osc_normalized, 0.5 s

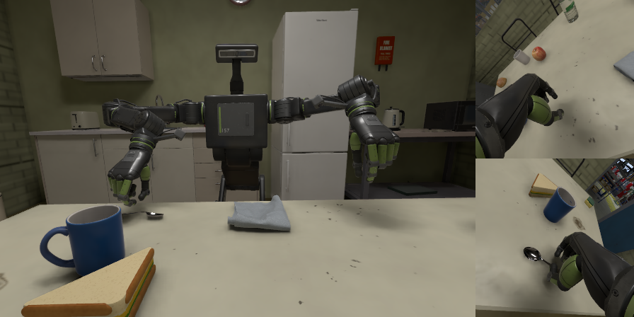R 570 -209 783, 0 0 -100, 99 -11 0, 6, tips 18 32 106, 18 63 107, 6 44 75, -10 40 66, -22 39 59. L 558 339 861, 0 0 -100, -100 -8 0, 15, tips 15 -26 124, 15 -68 126, 7 -44 75, -10 -41 66, -22 -39 59. Camera 1056 93 989, -98 -9 -18, -9 100 -2

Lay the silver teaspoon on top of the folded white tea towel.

[-0.001, 0.011, -0.113, 0.000, 0.000, 0.000, 0.86, 0.000, 0.000, 0.000, 0.000, 0.000, 0.000, 0.000, 0.000, 0.000, 0.000, 0.000, 0.000, 0.000, 0.000, 0.000, 0.000, 0.000, 0.000, 0.000, 0.000, 0.000, 0.69, 0.000, 0.000, 0.000, 0.000, 0.000, 0.000, 0.000, 0.000, 0.000, 0.000, 0.000, 0.000, 0.000, 0.000, 0.000]
